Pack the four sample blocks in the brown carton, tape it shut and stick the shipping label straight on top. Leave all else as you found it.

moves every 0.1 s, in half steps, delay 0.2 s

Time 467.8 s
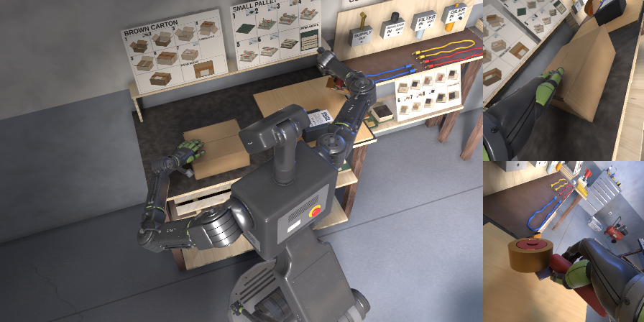C551 R595833626500600501595500531015t524526626i521563626m505549617r490535598l481525584e593770546 L425853535510596525460527412030t556396574i527356597m504346601r482355597l460376585e407814428

Li500503503
R497496497
Li500501501
hold
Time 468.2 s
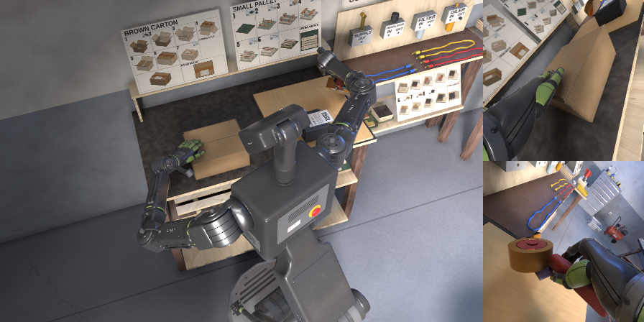C551 R595833626500600501595500531015t524526626i521563626m505549617r490535598l481525584e593770546 L425853535511596525460527412029t556396574i527357598m504347602r482355597l460376585e407814428

hold
R493478497 Lm499514513
R487460495
R482454492500498500500 Lm499514514
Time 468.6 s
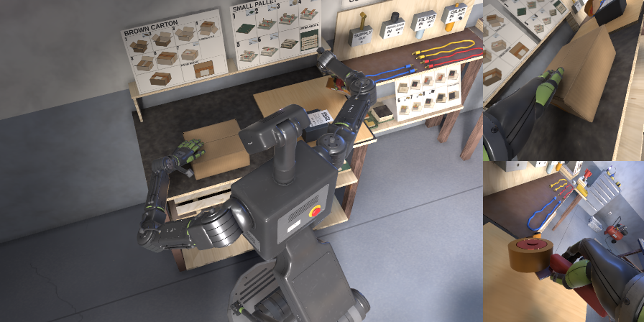C551 R594833626500600501595500531015t524526626i521563626m505549617r490535598l481525584e593770545 L425853535511596525460527412030t556396574i527357597m504347602r482355597l460376585e407814428

R474458489
R454470485502494501500e500482500 Lm499514514
R437480480502490501500e503490499
R428484476502488501500e497492503
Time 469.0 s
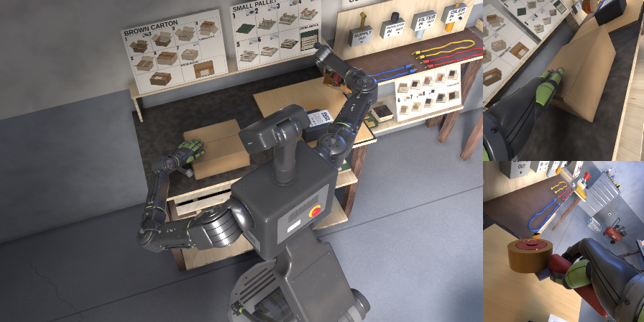C551 R589825624500600500595500532015t524525626i521563626m505548617r490534598l481525583e594767545 L425853535510596525460527412030t556396574i527357597m504346602r482355597l460376585e407814428

R429486474503488499500e497496503
R429486474502488501500 Lm499514513
R432488475502490501500
R457490484500494500500
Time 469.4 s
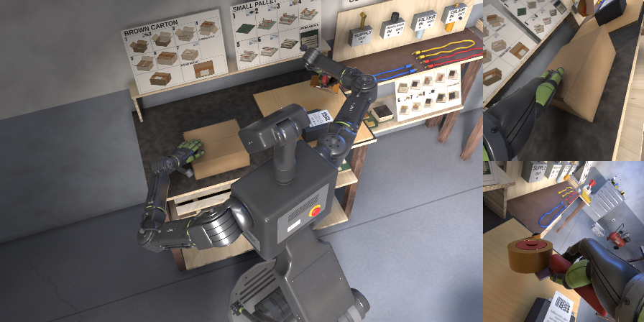C551 R574823620500600501591499541015t524525626i521563626m505548617r490534597l481525583e594765545 L425853535511596525460527412030t556396574i527356596m505346602r482355597l460376585e407814428

hold
R501494498502500501500
hold
hold
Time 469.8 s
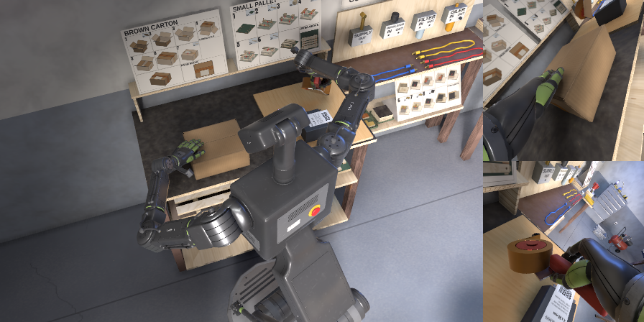C551 R567822617500600500590500544015t524525626i521562626m505548617r490534597l481525583e592765546 L425853535511596525460527412030t556396574i527356596m505346602r482355597l460376585e407814428

R466470488504506515500
R431446477510514528500
R416436473512516533500 Lm498514514
R419436472510516533500
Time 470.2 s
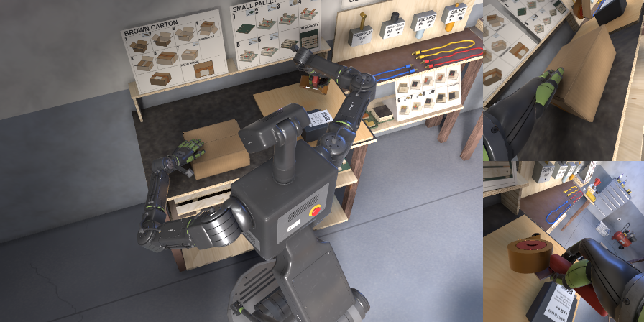C551 R562818616493600502591506541015t524525626i521562626m505548617r490534597l481525583e592764546 L425853535511596525460527412030t556396574i527356596m504347602r482355597l460376585e407814428

R419438472509518534500
R419438472509518534500 Li499502503m498514513
R421440471510516533500 Lm498513512
R423442472510518533500
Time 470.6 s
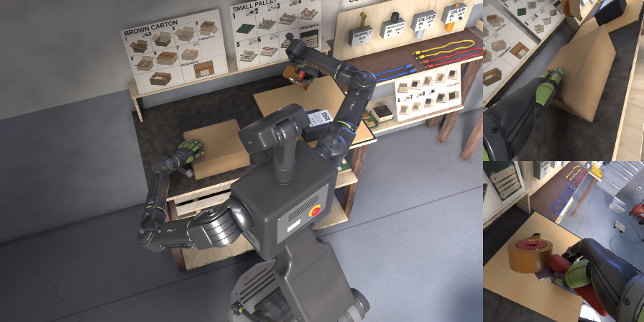C551 R543806611470595512592526530015t524525626i521562626m505548617r490534597l482525583e591762546 L425853535511596525460527412030t556396574i527356596m504346602r482355597l460376585e407814428

R431448473506520531500e488480503 Li500501501m499515513
R439454474505520528500e488482503 Li500501501m499515514
R449462476502522525500
R457468477499526523500 Li500502502
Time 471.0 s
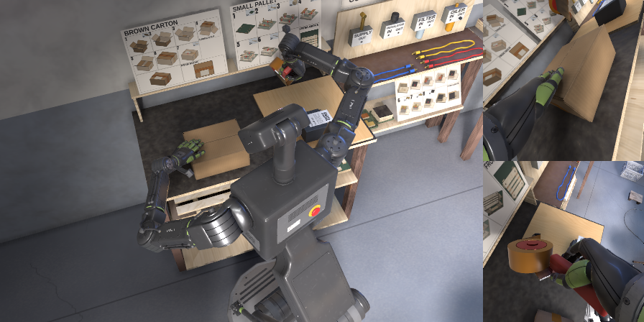C551 R527795606452585522587545519015t524525626i521563626m505548617r490534597l482525583e588759547 L425854535511596525460527412030t556396574i526356597m504346601r482355597l460376585e407814428

R467476480495528522500
R474482478494528519500
R484488480493530517500 Li500503503
R488490482491532516500 Lm499515515r501501500
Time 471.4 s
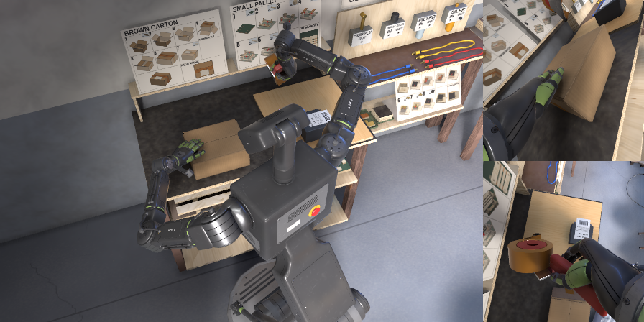C551 R518789602444577531581559501015t524525626i521563626m505548617r490534597l482525583e585757548 L425854535511596525460527412030t556396574i527356597m504346601r482355597l460376585e407814428

R491492481488532517500
R491494481487532516500
R490494483487532514500
R490494483489530515500 Lr499500500
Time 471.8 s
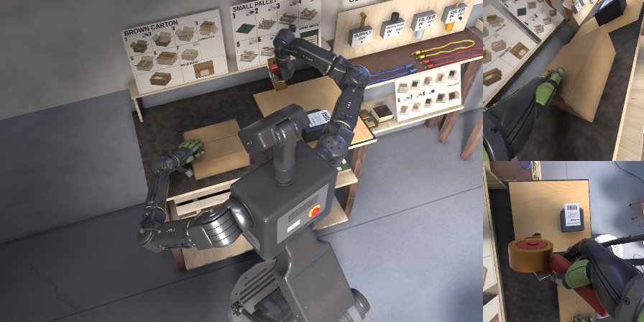C551 R516788599443573538572567480015t524525626i521563626m505548617r490534597l482525583e585757549 L425853535511596525460527412030t556396574i527357597m504346602r483355597l460376585e407814428

R490492483489530515500 Li500502502m499514513
R491492481487532514500
R491492481487532514500
R491494481489532515500 Li500502503m498515514
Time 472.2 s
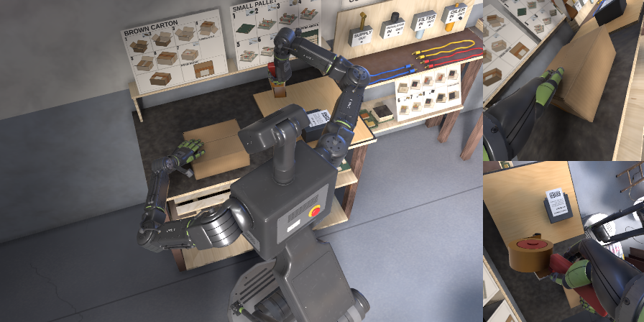C551 R513787595445570545554571455015t525526626i521563626m505548616r490534597l482525582e585758549 L425853535511596525460527412030t556396574i527357597m504347602r482355597l460376585e407814428

R490492483489532515500
R491492481487532514500
R491494481487532514500
R490494483487532514500 Li500502502
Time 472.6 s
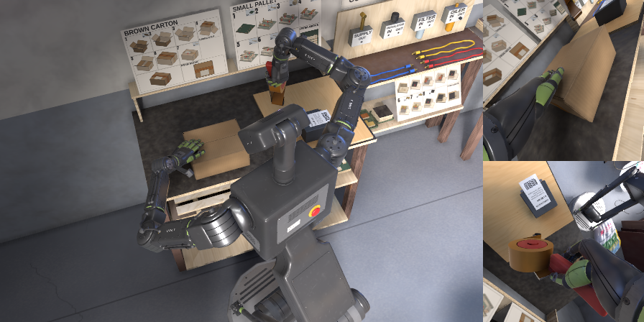C551 R511786592449569551532571437015t525526626i520563626m505548616r490534597l482525582e585758549 L425853535511596525460527412030t556396574i527357597m504346602r482355597l460376585e407814428

R488492482487532514500
R488492482487530514500
R489492480487530514500e514496493
R490492483488532512500
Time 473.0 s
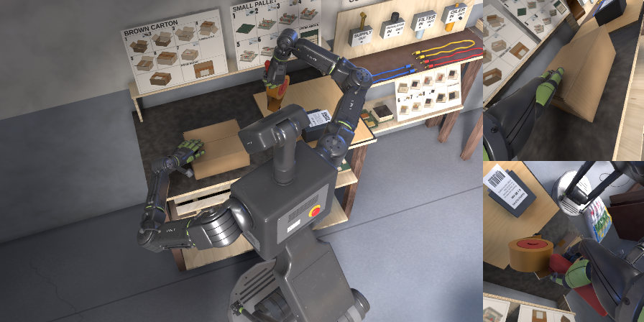C551 R510786589454569556511567426015t525526626i521563626m505548616r490534597l482525582e587759548 L425853535511596525460527412030t556396574i527357597m504346602r482355597l460376585e407814428

R490492483490532513500
R490494483487532514500
R490494483487532514500
R490492483487532514500
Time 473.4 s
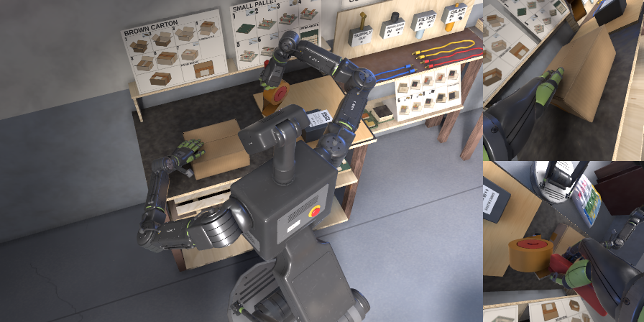C551 R507785586461569560482559421015t525526626i521563626m505548616r490534597l482525582e589759547 L425853535511596525460527412030t556396574i527357597m504346602r482355597l460376585e407814428

R490492483487532514500 Lm499515513
R490492483487530516500
R488492482487530514500
R490492483488530512500 Lm499516514
